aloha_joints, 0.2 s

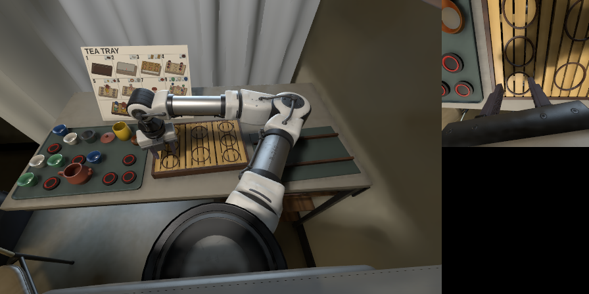R joints 37 88 -90 124 -92 91 -109, 602 171 78, 1 0 -100, 28 -96 0, 49. Torso joints 624. Base. Camera 242 -5 605, 58 -4 -82, -6 -100 0
[0.645, 1.538, -1.563, 2.171, -1.600, 1.593, -1.902, 0.45, 0.624, 0.000, 0.000, 0.000]

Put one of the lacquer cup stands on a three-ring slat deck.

[0.644, 1.534, -1.570, 2.170, -1.607, 1.588, -1.927, 0.45, 0.624, 0.000, 0.000, 0.000]
